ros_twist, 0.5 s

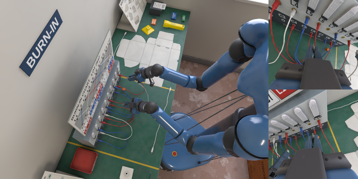R 602 -144 974, 72 7 -69, -9 -98 -19, 11. L 581 31 923, 72 -14 -68, 9 -95 29, 11. Base. Camera 437 434 2066, 10 -42 -90, -96 -27 2

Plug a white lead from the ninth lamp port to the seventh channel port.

right_twist: {linear: {x: 0.089, y: 0.023, z: -0.072}, angular: {x: 0.02, y: -0.01, z: 0.15}}
right_gripper: {position: 0.000}
left_twist: {linear: {x: 0.123, y: -0.081, z: -0.123}, angular: {x: -0.04, y: 0.00, z: -0.14}}
left_gripper: {position: 0.000}
cmd_vel: {linear: {x: 0.000, y: 0.000}, angular: {z: 0.000}}
